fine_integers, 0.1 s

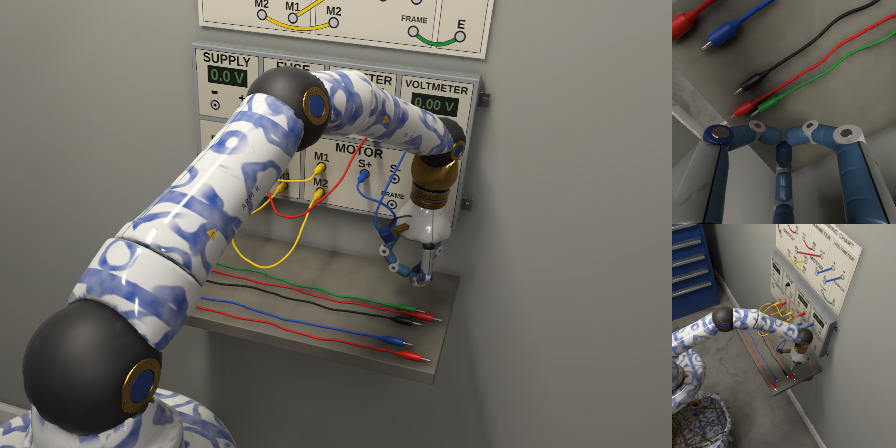R 631 -184 871, 1 8 -100, 87 50 5, 6, tips 0 -11 132, 9 5 132, -9 5 132. Base. Camera -290 -312 1456, 85 25 -47, 30 -95 5
63108,-18361,87057,-15527,-26930,-1122,598,0,-1131,13231,941,536,13224,-945,527,13224,0,0,0

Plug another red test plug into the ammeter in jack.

62893,-18526,86929,-15764,-26798,-1125,1330,0,-1731,13231,1441,836,13224,-1446,827,13224,3,0,0
